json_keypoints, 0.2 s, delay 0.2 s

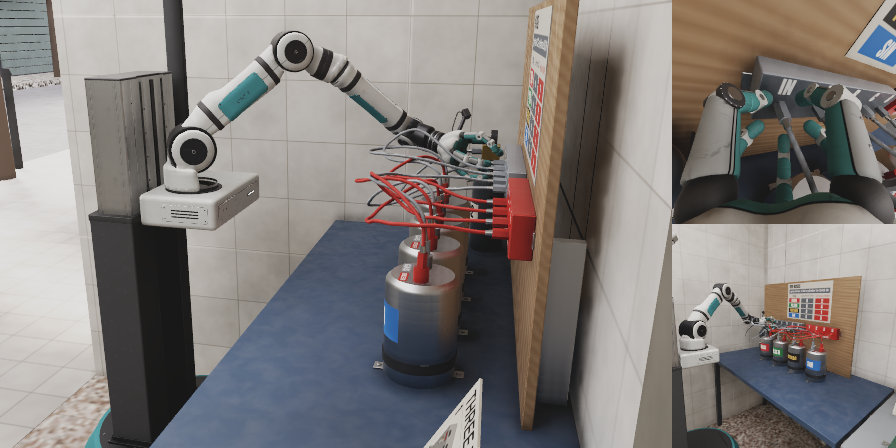R 811 205 293, 90 -39 -20, -43 -72 -53, 54, tips 0 -35 147, 33 -11 147, 20 28 147, -21 28 147, -33 -11 146. Base. Camera 792 -1510 635, -22 93 -29, 97 23 0
{"arm": {"points": [702.9, 251.9, 317.6, 826.8, 231.9, 313.1, 794.7, 178.4, 273.6], "thumb": [0.0, -35.1, 146.6], "index": [33.3, -11.1, 146.6], "middle": [20.4, 28.2, 146.7], "ring": [-20.6, 28.2, 146.8], "little": [-33.0, -10.9, 146.4]}, "base": [0.0, 0.0, 0.000]}

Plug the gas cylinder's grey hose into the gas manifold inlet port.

{"arm": {"points": [693.4, 264.8, 326.6, 817.2, 244.8, 322.0, 785.2, 191.3, 282.6], "thumb": [0.0, -35.2, 146.6], "index": [33.1, -11.1, 146.5], "middle": [20.5, 28.2, 146.8], "ring": [-20.5, 27.8, 146.7], "little": [-33.2, -10.9, 146.4]}, "base": [0.1, 0.0, 0.000]}
